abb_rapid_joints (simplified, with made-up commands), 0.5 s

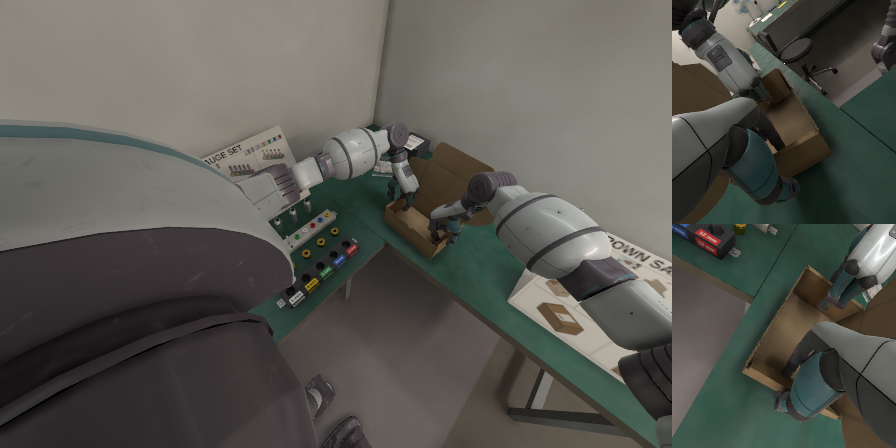R joints 78 9 -84 71 73 -73 -26, 680 129 856, -3 -41 -91, 7 91 -41, 9, tips 22 40 152, 23 86 154, 8 54 87. L joints 51 41 -32 72 85 -88 -82, 696 348 860, 1 3 -100, 4 100 3, 29, tips 21 -24 153, 22 -92 155, 9 -53 93. Torso joints 543. Base. Camera 108 55 1514, 40 46 -79, 75 -66 0
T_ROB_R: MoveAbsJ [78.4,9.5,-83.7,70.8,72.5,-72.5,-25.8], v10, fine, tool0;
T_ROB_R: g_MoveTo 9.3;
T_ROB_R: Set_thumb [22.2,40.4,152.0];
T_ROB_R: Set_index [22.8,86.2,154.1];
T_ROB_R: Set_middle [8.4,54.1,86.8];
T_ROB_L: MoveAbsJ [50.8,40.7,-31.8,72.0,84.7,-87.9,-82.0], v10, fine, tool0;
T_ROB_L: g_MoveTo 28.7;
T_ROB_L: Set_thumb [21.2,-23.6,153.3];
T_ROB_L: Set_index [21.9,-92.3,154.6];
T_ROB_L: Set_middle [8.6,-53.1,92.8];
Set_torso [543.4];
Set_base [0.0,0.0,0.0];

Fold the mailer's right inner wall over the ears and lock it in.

T_ROB_R: MoveAbsJ [79.7,7.2,-85.4,68.4,71.5,-76.0,-24.8], v20, fine, tool0;
T_ROB_R: g_MoveTo 0.0;
T_ROB_R: Set_thumb [23.2,52.7,148.5];
T_ROB_R: Set_index [24.5,71.7,151.1];
T_ROB_R: Set_middle [8.4,54.1,85.8];
T_ROB_L: MoveAbsJ [51.0,40.4,-32.2,70.7,84.3,-88.0,-82.4], v20, fine, tool0;
T_ROB_L: g_MoveTo 29.2;
T_ROB_L: Set_thumb [21.3,-23.7,153.3];
T_ROB_L: Set_index [21.7,-92.2,154.6];
T_ROB_L: Set_middle [8.9,-55.1,98.7];
Set_torso [542.2];
Set_base [-0.1,-0.1,0.0];
